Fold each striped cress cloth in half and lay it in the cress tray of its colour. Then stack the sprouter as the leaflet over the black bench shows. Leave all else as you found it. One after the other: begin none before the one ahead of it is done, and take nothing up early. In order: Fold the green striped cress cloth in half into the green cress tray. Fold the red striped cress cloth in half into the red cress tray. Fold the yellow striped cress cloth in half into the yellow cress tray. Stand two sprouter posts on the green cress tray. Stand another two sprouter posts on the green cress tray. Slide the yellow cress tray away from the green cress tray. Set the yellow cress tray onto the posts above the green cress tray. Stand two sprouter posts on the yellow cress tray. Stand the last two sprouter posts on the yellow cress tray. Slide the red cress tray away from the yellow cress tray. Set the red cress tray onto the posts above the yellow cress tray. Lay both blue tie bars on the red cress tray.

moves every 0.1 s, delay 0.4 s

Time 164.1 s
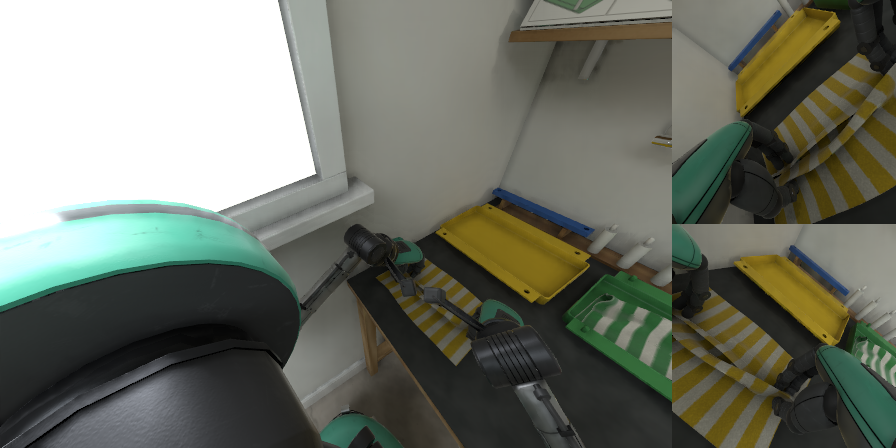C541 R555630300493599509573499568000t516541623i523556625m506556625r490544556l478542551e561606199 L530628338499600510412504453021t515468623i523432625m506432624r490459558l479459553e443609278 E550535

L496503498t500506501m500499500r500500502l501501502
L496503498t500513501i500495500m500493500l501501503
L496503498t500508501i500501500m500498500r500500502l500500502
L496503498t500514501i501496500m500494500r500500502l500500502
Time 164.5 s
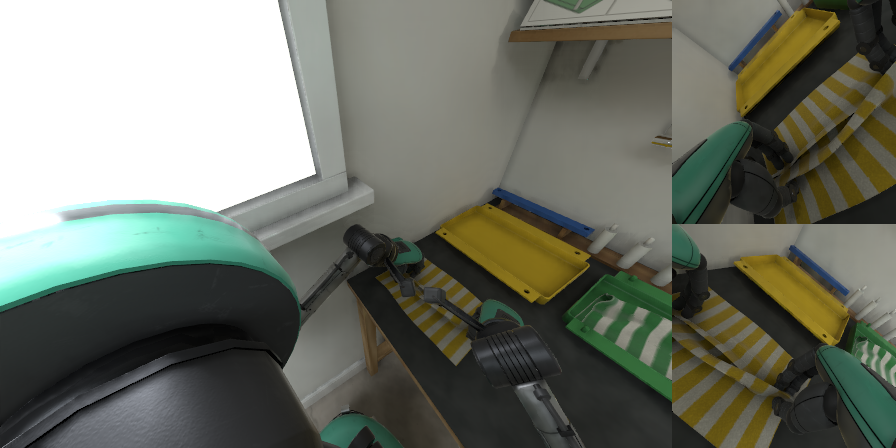C541 R555630300493599509573499568000t516541623i523556625m506556625r490544556l478542551e561606199 L529628338499599510412504453022t515468624i523431626m506432625r490459562l478460556e442609278 E550535

L496503498t500511501i501500500m500499500
L496503498t500517500i500495499m500494500r500501501
L496503497t500521500i500491499m500493500
Lt500521500i500491499
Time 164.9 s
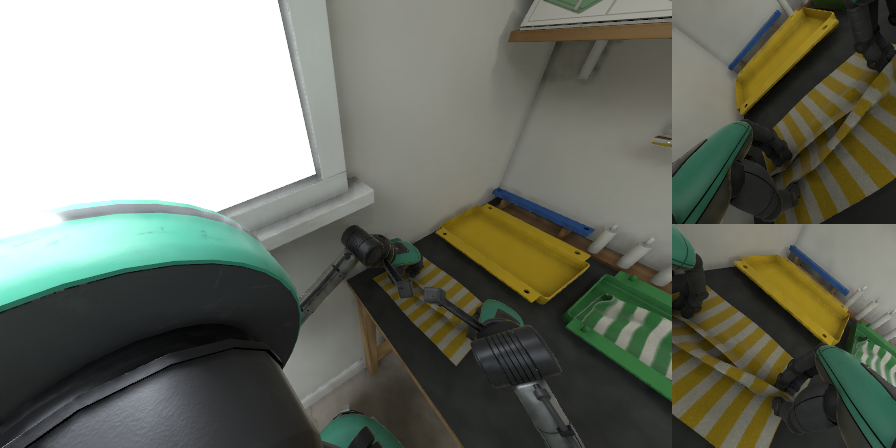C541 R555630300492599509573499568000t516541623i523556625m506556625r490544556l478542551e561606199 L528628337499600510412504453030t515473624i523427626m506428625r490459564l479461559e441609278 E550535

Lt501518500i500496500
L498503500t501514500i500501501
Lt501507500m500501500
L498502499t501493500i500504500m500504499r500499499l500500499
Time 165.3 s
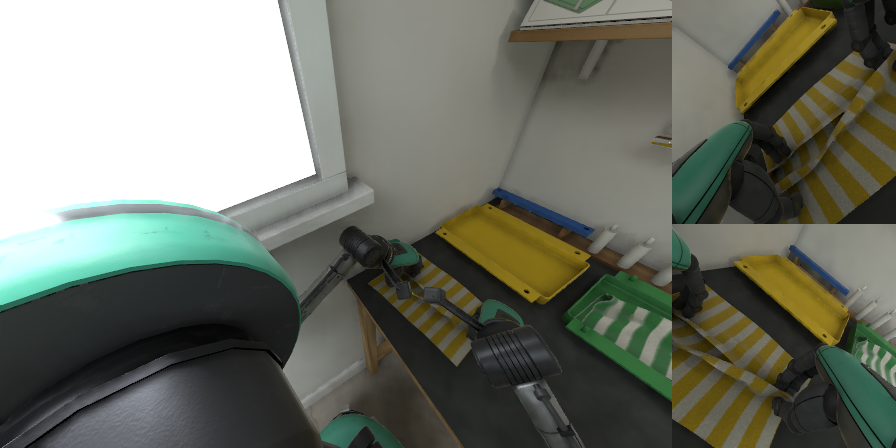C541 R555630300492599509573499568000t516541623i523556625m506556625r490544556l478542551e561606199 L527628337499600510412503453050t514485624i524419625m506421626r490460566l479461560e440609277 E550535

L499501499t501485499i499506499m500507498r500500497l501500497
L499499499t501481498i499508499m500508498
L500498500t501486499r500500497l501499497
Lt500495500i500505500m500504501r500500497l501500497
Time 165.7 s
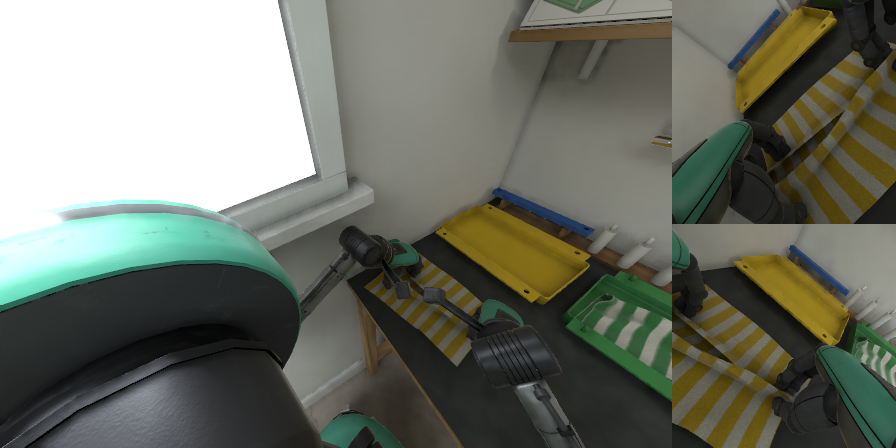C541 R555630300492599509573499568000t516541623i523556625m506556625r490544556l478542551e561606199 L527628337498600510412503453058t515491624i524418626m506420625r490460566l479461560e440608277 E550535

Lt499513502i501493501m500491502r500500502l500500502
Lr500501503l500500504
Lr500500502
Lt500504500r500500502l500500502
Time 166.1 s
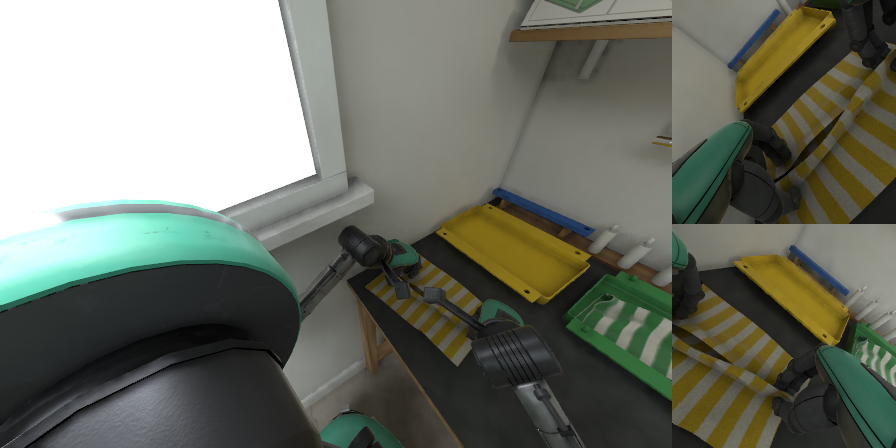C541 R555630300493599509573499568000t516541623i523556625m506556625r490544556l478542551e561606199 L527627336498600509412503453032t516474623i523426625m506428623r490460562l479460556e440608277 E550535

hold
hold
L501500500t500494500i500505500m500505500
L501500501
